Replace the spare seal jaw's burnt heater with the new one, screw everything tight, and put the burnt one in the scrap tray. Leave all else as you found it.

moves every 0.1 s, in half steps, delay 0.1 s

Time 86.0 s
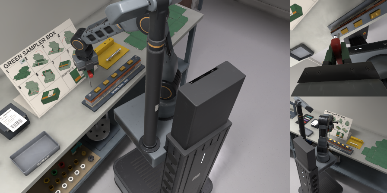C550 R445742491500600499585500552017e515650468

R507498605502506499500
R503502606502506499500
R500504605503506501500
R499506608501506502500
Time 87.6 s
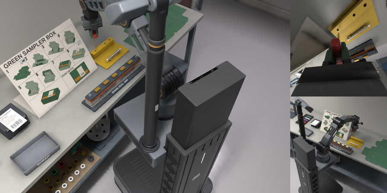C550 R442752568500600500592500538017e494673507

hold
R499502498
hold
hold
hold
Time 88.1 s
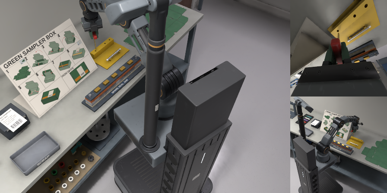C550 R442753568500600500592500538017e494674507

R497506503
R493514505
R495516504
R498514501
R500512500
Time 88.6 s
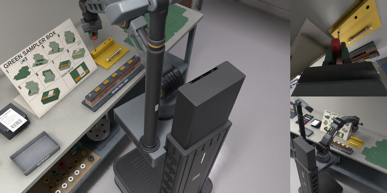C550 R441755568500600500592500538017e493676508

R500514500
R500514500
R502512499
hold
